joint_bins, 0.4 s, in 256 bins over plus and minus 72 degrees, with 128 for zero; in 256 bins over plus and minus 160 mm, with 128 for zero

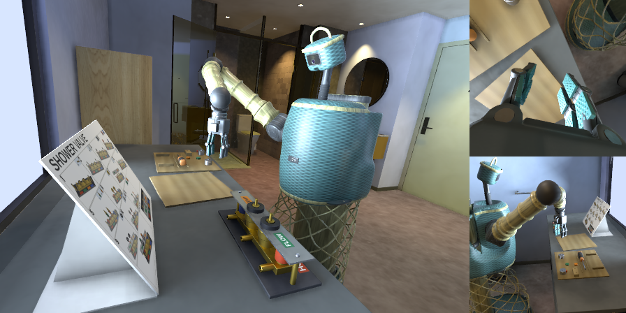R joints 143 45 48 132 -62 -68 40, 525 -160 118, 0 2 -100, -47 88 1, 53. Torso joints 495. Base. Camera 1075 663 364, -60 -76 -25, -80 60 9

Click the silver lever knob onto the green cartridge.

137 156 117 137 117 113 102 114 128 128 128 128
